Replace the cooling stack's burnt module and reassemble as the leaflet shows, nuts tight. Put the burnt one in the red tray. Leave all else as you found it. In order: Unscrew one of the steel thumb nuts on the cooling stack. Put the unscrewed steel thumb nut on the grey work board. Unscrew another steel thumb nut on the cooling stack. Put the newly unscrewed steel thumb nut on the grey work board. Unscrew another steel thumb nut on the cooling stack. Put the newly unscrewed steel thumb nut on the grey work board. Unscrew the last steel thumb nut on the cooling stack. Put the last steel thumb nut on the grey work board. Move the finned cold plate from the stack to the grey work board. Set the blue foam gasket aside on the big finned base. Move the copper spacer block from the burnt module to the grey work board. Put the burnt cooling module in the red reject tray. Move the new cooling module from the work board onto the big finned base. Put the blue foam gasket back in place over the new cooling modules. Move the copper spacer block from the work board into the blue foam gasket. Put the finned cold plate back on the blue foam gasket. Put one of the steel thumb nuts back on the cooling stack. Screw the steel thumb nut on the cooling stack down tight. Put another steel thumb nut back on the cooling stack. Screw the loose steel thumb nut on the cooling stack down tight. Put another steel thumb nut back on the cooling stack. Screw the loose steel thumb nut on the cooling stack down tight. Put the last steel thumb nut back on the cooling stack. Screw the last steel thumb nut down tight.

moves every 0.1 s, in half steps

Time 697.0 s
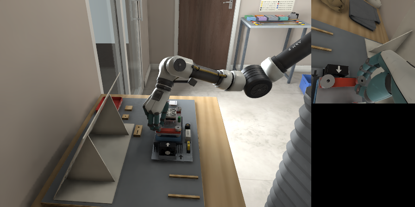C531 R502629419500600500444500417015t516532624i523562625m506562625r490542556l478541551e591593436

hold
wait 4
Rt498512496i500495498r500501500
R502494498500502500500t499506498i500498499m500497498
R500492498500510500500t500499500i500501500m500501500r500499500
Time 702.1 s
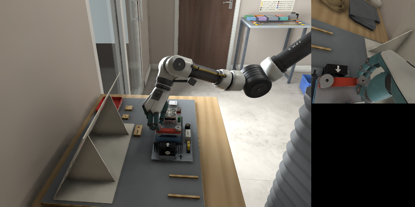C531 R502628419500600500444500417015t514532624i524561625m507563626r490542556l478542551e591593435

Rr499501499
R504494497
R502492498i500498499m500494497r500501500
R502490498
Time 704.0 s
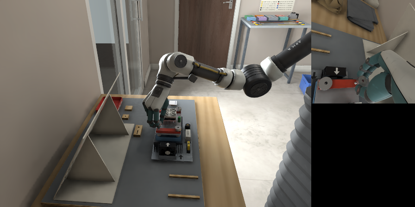C531 R502625419500600500443500418016t514531624i524561624m506563625r490543556l478542551e591593436

R504444518500526500500t501508498
R507456533502532500500
R508472549502536500500
R509486557500538500500
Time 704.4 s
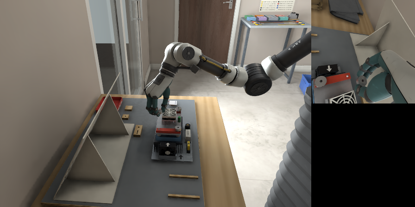C531 R503617425500600500427500432016t515531624i524561624m506563625r490543556l478542551e594594441

R509494565500538500500
R509498565500538500500
R509498565500538500500
R509498565500538500500
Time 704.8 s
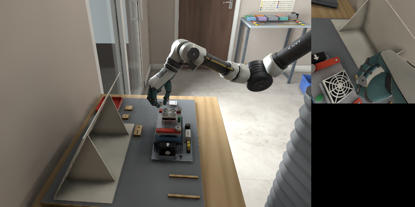C531 R504616441500600500409500458016t515531624i524561624m506563625r490543556l478542551e599595450

R509498567500538500500
R508502572502538500500
R508506582502540500500
R508512590500538500500
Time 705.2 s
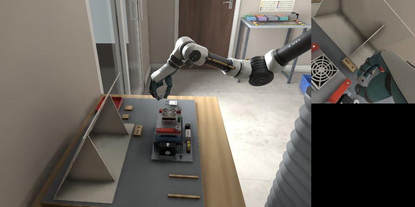C531 R505618457500600500401500485016t515531624i524561624m506563625r490543556l478542551e604594459

R506522599500532502500
R504532599502526502500
R503544597502524500500
R503558587500520500500t500509498i499497499
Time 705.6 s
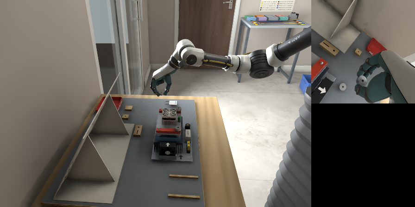C531 R506626478501600500400501504016t515531624i524561624m506563625r490543556l478542551e609590469

R503574565500514500500t500511497i499496499m499493497
R503590544502508502500t500512497i499495499m499492497
R502594522502504502500
R502590508
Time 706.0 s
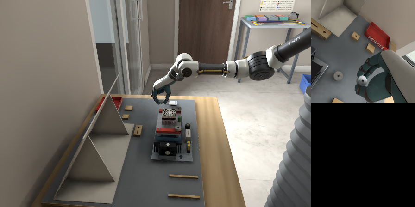C531 R506645487500600500401500510015t515532624i523560625m506562625r490543556l478542551e608591467

R502568500t500512496
R502546498
R502520498
R503506495t499508498i500497499m500494498
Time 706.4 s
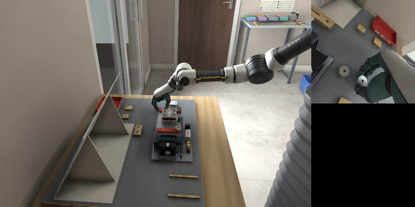C531 R506654487500600500400500510015t515532624i523560625m506562625r490543556l478542551e606593462

hold
hold
R502496498
R502500498
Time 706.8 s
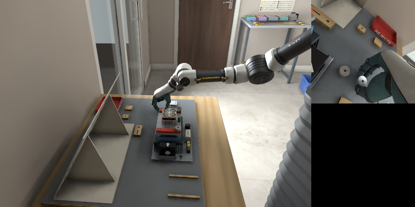C531 R506654487500600500400500510015t515531624i524560625m506563625r490543556l478542551e606593462

R502504498
R502506500
R502506500
R504496497t500511497
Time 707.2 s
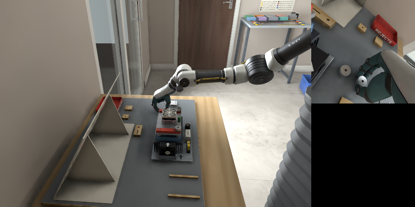C531 R506656487500600500400500510015t515531624i524560625m506562625r490543556l478542551e605593461

R502496498i499497499
hold
hold
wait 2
Rt500509498m500495498
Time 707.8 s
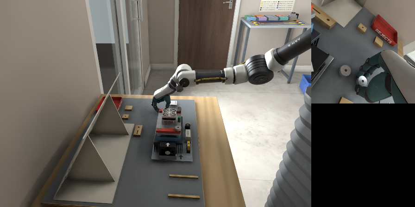C531 R506656487500600500400500510015t515531624i523560625m506562625r490543556l478542551e605593461

Rt500503499i500499499m500498499
Rt500499500i500501500m500501500
Rt500497500i500503500m500503500
Rt500495500i500505500m500505500
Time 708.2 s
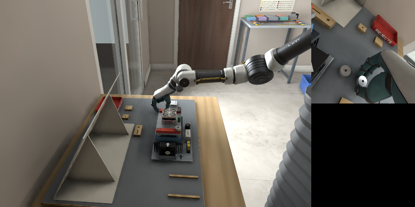C531 R506656487500600500400500510018t515530624i523562625m506564625r490543556l478542551e605593461

Rt500494500i500507501m500506500r500499502l500499501
Rt500494500m500504500r500498506l501498505
Rt500495500r500499504l501499504
Rt500498500r500497504l501499506
